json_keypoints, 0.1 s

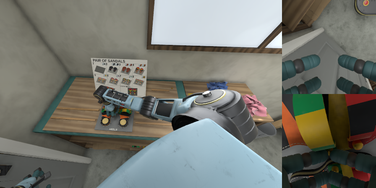R 486 -125 890, -17 -11 -98, 54 -84 0, 2, tips 19 -9 108, 19 9 107, -19 4 109, -19 -6 109. L 342 316 962, 17 0 -98, -98 0 -17, 22, tips 19 19 109, 19 -19 109, -19 -19 109, -19 19 109. Base. Head -40 53. Camera 108 -47 1565, 46 -39 -80, -64 -77 0
{"right": {"points": [506.4, -111.4, 1007.2, 480.4, -115.6, 889.7, 492.1, -133.7, 889.7], "thumb": [18.5, -8.6, 107.7], "index": [18.6, 9.2, 107.2], "middle": [-18.6, 4.2, 108.9], "ring": [-18.6, -6.1, 108.7]}, "left": {"points": [320.7, 315.6, 1079.8, 321.3, 315.9, 958.0, 362.1, 315.7, 965.3], "thumb": [18.6, 18.9, 109.1], "index": [18.6, -18.8, 108.9], "middle": [-18.6, -18.5, 108.6], "ring": [-18.6, 18.6, 108.6]}, "base": [0.0, 0.0, 0.000], "head": [-0.697, 0.926]}

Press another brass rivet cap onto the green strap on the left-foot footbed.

{"right": {"points": [506.5, -111.7, 997.0, 480.4, -116.7, 879.6, 491.3, -133.5, 879.6], "thumb": [18.5, 0.4, 100.7], "index": [18.6, -4.8, 95.2], "middle": [-18.6, -10.8, 94.9], "ring": [-18.6, 8.9, 94.7]}, "left": {"points": [321.2, 315.4, 1079.8, 321.8, 315.7, 958.1, 362.5, 315.5, 965.2], "thumb": [18.6, 18.9, 109.0], "index": [18.6, -19.4, 108.7], "middle": [-18.6, -18.2, 108.5], "ring": [-18.6, 18.2, 108.5]}, "head": [-0.695, 0.926]}
